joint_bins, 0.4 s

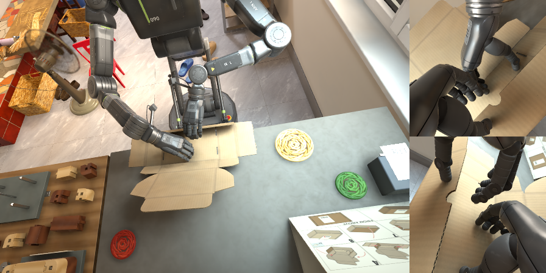R joints 50 19 -50 76 67 -66 -37, 530 -35 17, 1 0 -100, 31 95 1, 70, tips 15 5 124, 21 90 125, 4 90 125, -12 90 122, -27 91 108. L joints 61 34 -84 114 16 -66 68, 474 30 61, 20 -8 -98, -91 35 -22, 38, tips 15 -21 124, 21 -73 125, 4 -74 125, -13 -74 121, -28 -76 109. Torso joints 271. Base. Camera 920 167 802, -48 -11 -87, 10 98 -17

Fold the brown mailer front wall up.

128 128 128 128 128 128 128 201 128 128 129 128 128 128 128 128 129 128 128 128 128 128 128 125 148 128 149 124 136 125 190 128 145 128 128 119 128 128 119 128 128 119 128 128 119 127 128 128 128 128
